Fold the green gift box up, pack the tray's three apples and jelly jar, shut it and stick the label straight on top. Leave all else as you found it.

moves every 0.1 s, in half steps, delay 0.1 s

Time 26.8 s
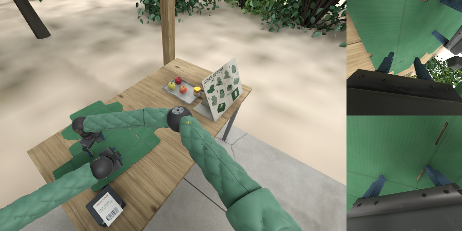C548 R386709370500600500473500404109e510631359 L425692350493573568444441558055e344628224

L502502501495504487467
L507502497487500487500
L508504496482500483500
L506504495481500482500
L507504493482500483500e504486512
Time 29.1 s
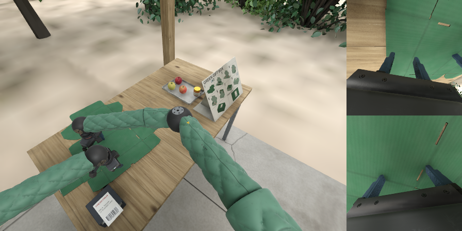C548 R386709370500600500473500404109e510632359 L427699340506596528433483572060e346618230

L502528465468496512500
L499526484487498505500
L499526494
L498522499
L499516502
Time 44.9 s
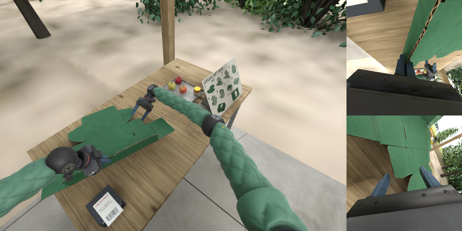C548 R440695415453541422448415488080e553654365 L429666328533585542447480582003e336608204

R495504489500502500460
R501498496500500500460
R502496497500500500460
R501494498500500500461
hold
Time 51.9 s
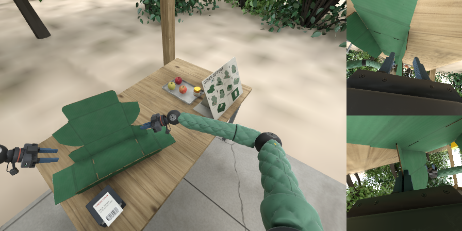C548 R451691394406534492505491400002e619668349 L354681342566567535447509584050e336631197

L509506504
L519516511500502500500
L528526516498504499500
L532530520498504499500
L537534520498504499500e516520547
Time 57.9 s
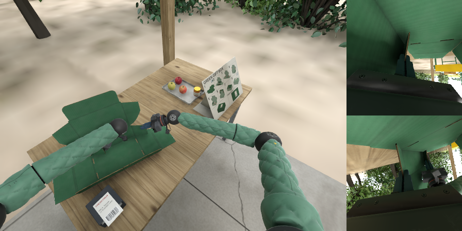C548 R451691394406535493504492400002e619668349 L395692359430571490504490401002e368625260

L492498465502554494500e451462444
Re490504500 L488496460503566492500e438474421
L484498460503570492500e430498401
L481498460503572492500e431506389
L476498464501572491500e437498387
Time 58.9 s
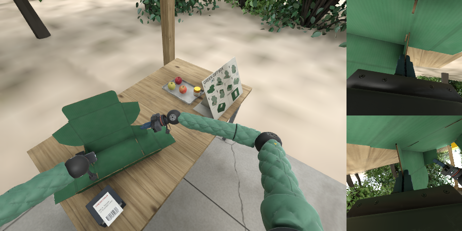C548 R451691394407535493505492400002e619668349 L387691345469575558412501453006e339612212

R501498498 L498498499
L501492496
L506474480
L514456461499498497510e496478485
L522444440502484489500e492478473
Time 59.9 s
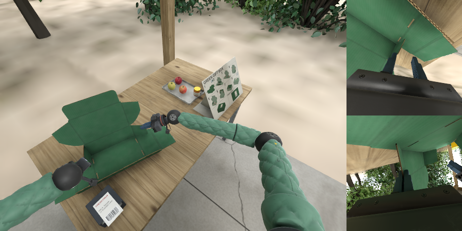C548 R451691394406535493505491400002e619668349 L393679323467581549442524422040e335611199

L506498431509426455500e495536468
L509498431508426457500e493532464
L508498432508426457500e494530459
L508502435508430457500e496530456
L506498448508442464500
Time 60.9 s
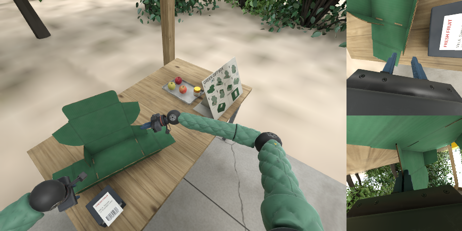C548 R451691394406535493504491400002e619668349 L396680298481593531549536421040e332622179

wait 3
L501496496
hold
L499498497
hold
hold
L497506501502500501500
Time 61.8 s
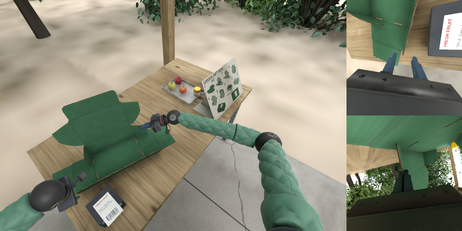C548 R451691394406535493504491400002e619668349 L396680298481593531548536420040e332622179

L495518504
L494530508502500501500
L493536510503500502500
L492538512e502518511
L493538510504500501500e504514512
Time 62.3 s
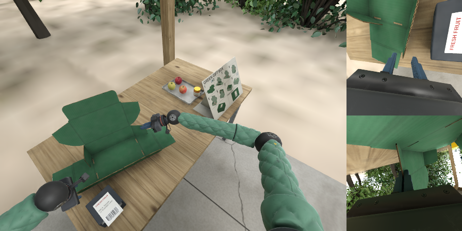C548 R451691394406535493504491400002e619668349 L394686300480592532548538421040e333626180

L494532508e503518509
L495524507503500502460e502516508
L498510503e502512508
Le502506508
L499498497
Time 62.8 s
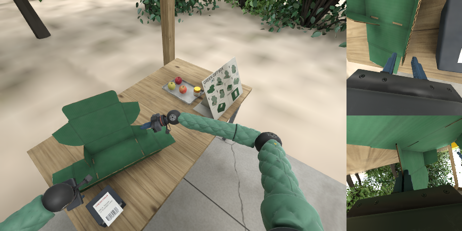C548 R451691394406535493504491400002e619668349 L393694303479591535547541422039e333629181

hold
hold
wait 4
L498496499498502499500
L493492510489518502500
L487486525481538506500
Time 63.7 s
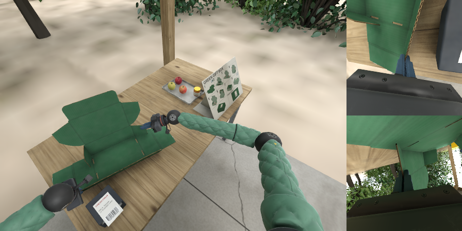C548 R451691394407535493505491400002e619668349 L393694303479591535547541422002e333629181

L484486540474556506500
L485486553468570507500e507468571
L492490558468576505500e513470584
L495496560470578501500e516478583
L502500557473578501500
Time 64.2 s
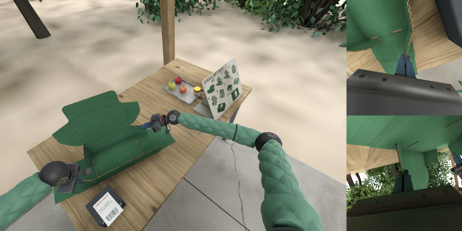C548 R451691394406535493504492400002e619668349 L389691313488597521503521402002e334621195

L510502556478580500500
L522502546486580503500
L529498539494584505500e520496562
L537498530498586506500e519492554
L542498524500584507500e520494552
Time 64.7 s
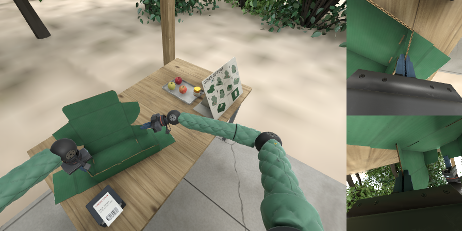C548 R451691394406535493504491400002e619668349 L393691329497600505428502431002e339618213

L546498517498584506500
L548500511498582506500
L549500502498584506500
L551502493498584506500e517498536
L551502486497584505500e512494528
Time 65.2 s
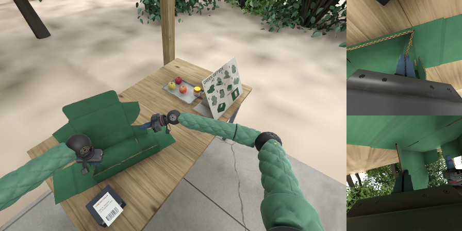C548 R451691394406535493504491400002e619668349 L404691334497600506400497495002e343616223

L548502480497580505500e510500521
L537502477497570505500e509502518
L526502479498552503500e505502511
L513500487499530502500e505502511
L505500493e503504507
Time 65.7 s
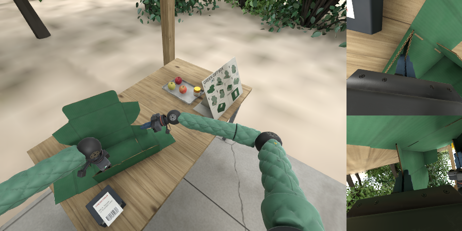C548 R451691394406535493504492400002e619668349 L416692330496600506425493565002e344614226

Le504510508
hold
hold
hold
hold
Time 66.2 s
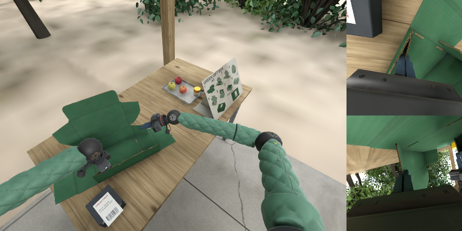C548 R451691394406535493504492400002e619667349 L417692329496600506428493569002e344614226

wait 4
L499500497500498500500
L490498500503480499500
L479496505507458497500
L467494509511436498500e495512489
L460492509514422497500e493508485
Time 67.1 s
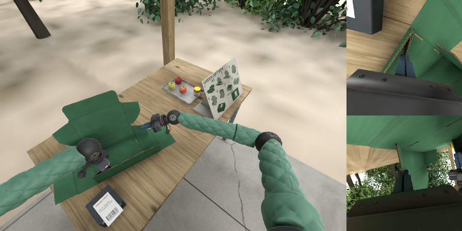C548 R451691394407535492505491400002e619667349 L415692330496600508418492556002e344615225

L457490499521416495500e489514473
L459488489527418496500e482522456
L460486477532418495500e478522444
L463486470536422493500e479524439
L470488470531434494500e483524450
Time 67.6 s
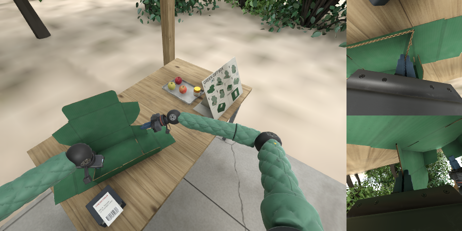C548 R451691394407535492505491401002e619668349 L404689330487596524402491484002e340617214

L477492477522450496540e492522470
L487494487514470497540
L495498494506490499540
L498498499500498500540
L499496497500498500529
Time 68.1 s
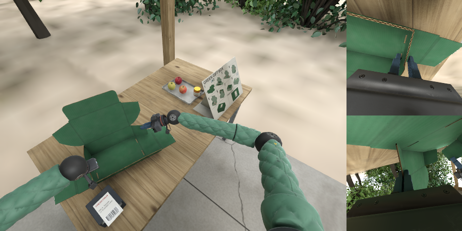C548 R451691394406535493504491400002e619668349 L400687326479591535414500448031e337620205

hold
L499498497500500500500
L499498497
hold
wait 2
R501498496504500501500 L501512496490500493504
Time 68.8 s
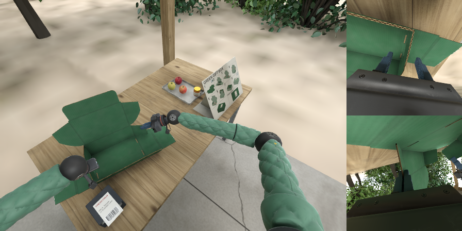C548 R451691394406535493504491400002e619668349 L400687325479591534415500448060e337620206

R502498494508500503500 L501530496480500486500
R503500492511500505500 L501546496469500481500
R503498492511500505500 L502554494463500477500
R503498492511500505500 L502552497464500478500e517526543
R502498494509500504500 L499546502471500482500e517520543
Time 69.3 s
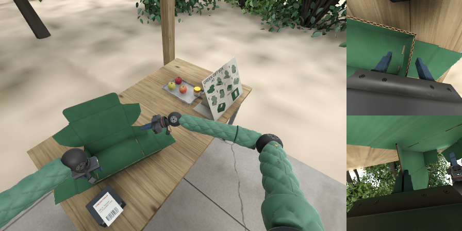C548 R451691393405532495505498400002e621670347 L400698325494599510415500448064e339624211

L489528512484500491500
R501496496 L484514520495500497500
L481508524
L483508525
L484510528
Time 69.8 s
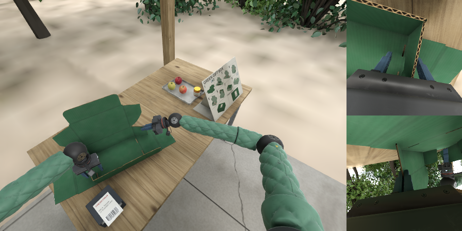C548 R452692392405530496505500400002e622671347 L397704329500600500415500448064e341627217

L482510526500500500460
L485510521500500500460
L490508515502500501460
L493506507502500501460
L495504504500500500463
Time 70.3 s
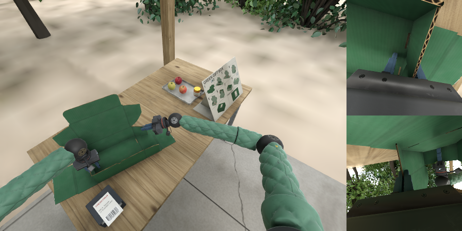C548 R452692392405530496505500400002e621671347 L393708336500600500415500448027e343629221

L497504501
hold
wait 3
R498496499503500499523
hold
hold
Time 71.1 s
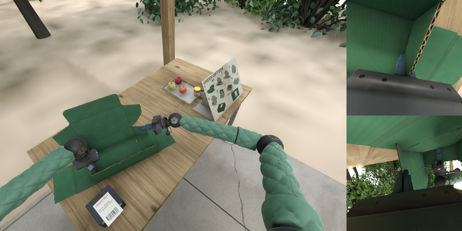C548 R452692392405530496505500400002e621671347 L393708337501600499414500448002e344629222

hold
R499496497
hold
R514492497
R538484497 L498504499503498502500
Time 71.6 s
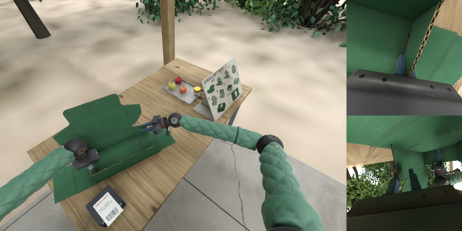C548 R452691392405531496505501400025e621671347 L393708337501600499414500448002e344629222

R558476504502496497475
R566470514502488489500
R544474528506476477500
R503484541508466467500e426494541
R470492547509458458500
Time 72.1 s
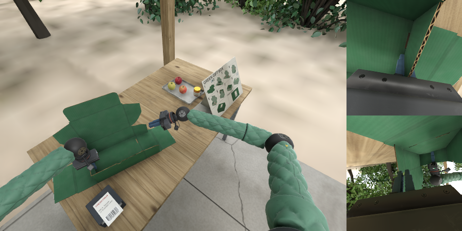C548 R465686396409539488514503401000e628665346 L393708337501600499415500448002e344629222

R463494550512456455500
R465500534509464462500 L499506497
R462522503506478477500
R461534483502490489500
R466532479
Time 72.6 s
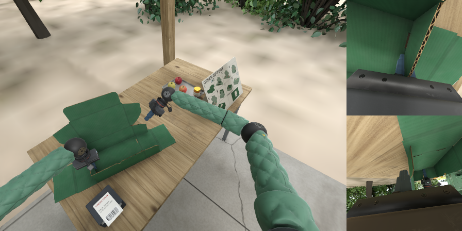C548 R456688406434567466546500411000e601661359 L393708337500600500415500448002e344629222

R481520478501506498500
R502510472502516497500
R518502464503528495500
R521500451506542492500
R512502443505552489500e552478492
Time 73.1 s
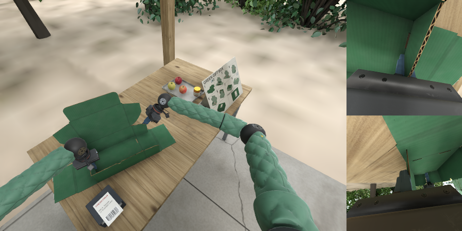C548 R453694400434569471540500408000e604662358 L393708337500600500415500448002e344629222

R500500440502554489500
R486498439498556489500
R472496442498558489500
R462496452499558487500
R454496461496558488500
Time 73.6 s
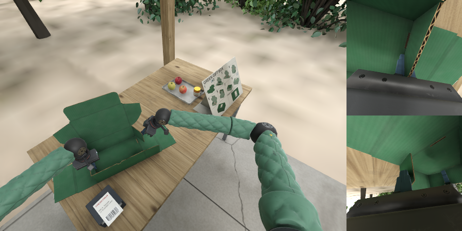C548 R452694384437577509486500401000e611658357 L393708337500600500415500448002e344629222

R447496471494560488500 L499506497
R440496481494562488500
R437498496494562488500
R437498507492562490500
R443496512491556492500
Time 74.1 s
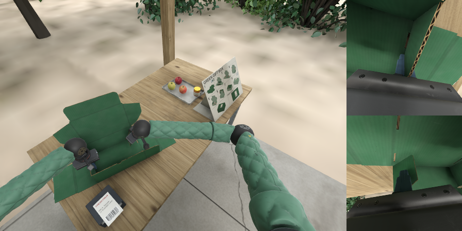C548 R440694378455583533441500420000e586666360 L393708337500600500415500448002e344629222

R457496514493546493500e400508501
R473498511495528497500
R489498505498512499500
hold
hold
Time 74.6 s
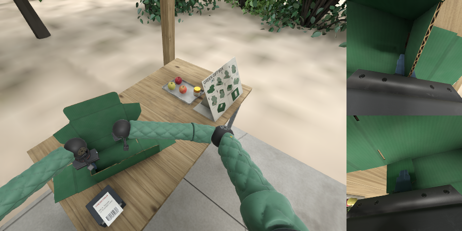C548 R428694381476587542414500450000e566669360 L393708337500600500415500448002e344629222

hold
hold
R498496499
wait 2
R501498498
R506484492
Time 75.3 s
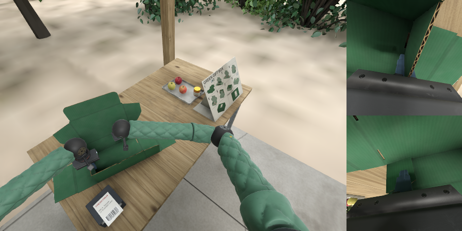C548 R428694381476587542414501450000e565669360 L393708337500600500415500448002e344629222

R511460481e499472512
R528438466497500498500e510460517
R553424454490500493500e524466514
R581438446482500490500e539480507
R604464448474500485500e559488502
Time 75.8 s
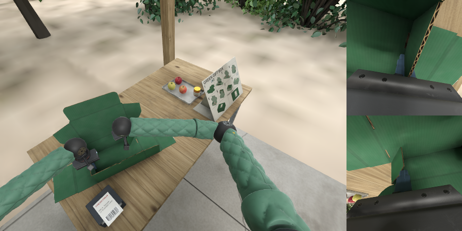C548 R434683374478589540414501450000e569662363 L393708337500600500415500448002e344629222

R620488449468500480500e570494497
R620496452468500480500e577484497
R623500451466500479500e588456502
R623506451466500479500e592450500
R594524462472500484500e571480493
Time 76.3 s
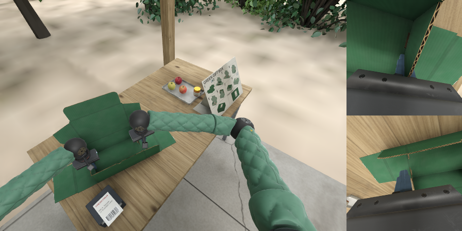C548 R465679361493599514414501449000e590655364 L393708337500600500415500448002e344629222

R552550480482500490500
R522562493
R506556499
R500536500
R498512499
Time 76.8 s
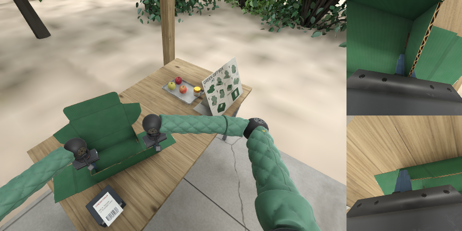C548 R478691356500600500414500449000e602655361 L393708337500600500415500448002e344629222

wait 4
R499496497
hold
R499496497
hold
hold
R497496512
R491494528
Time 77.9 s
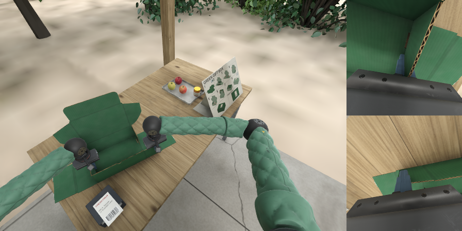C548 R478693356500600500414500449000e603656360 L393708337500600500415500448002e344629222

R477494537
R463494540
R447494531
R439494519
R433496505
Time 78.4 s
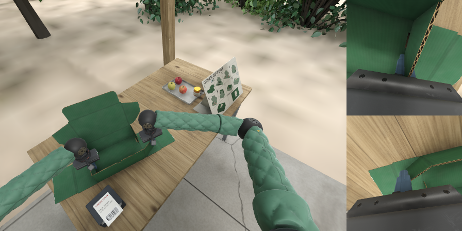C548 R472692365500600500414500449000e595656362 L393707337500600500415500447002e344629222

R433496498
R431496494
R437498489e431504506
R451500469
R463498448
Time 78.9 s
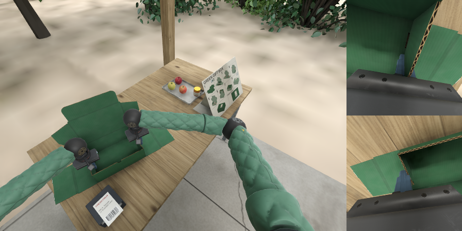C548 R453692366500600500414501449000e577658364 L393707337500600500415500447002e344629222

R478498436
R491498436
R498500443
R498500457e489492502
R500500476e492486504
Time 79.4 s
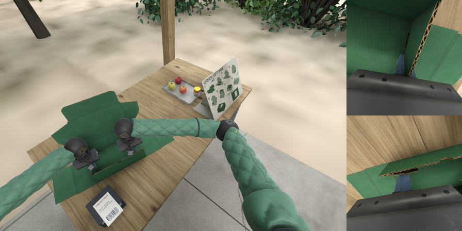C548 R447692351500600501414501449000e570661364 L393707337500600500415500447002e344629222

Re494498501
hold
hold
hold
hold
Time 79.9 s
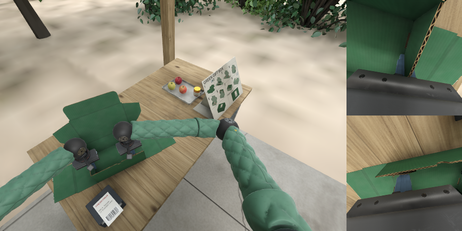C548 R447693348500600501414500449000e570659364 L392707337500600500415500448002e344629222

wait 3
R500492500e493494503
R498466503e488468511
R498438511e488458514
R510420528495500507500e512464511
R527422545490500515500
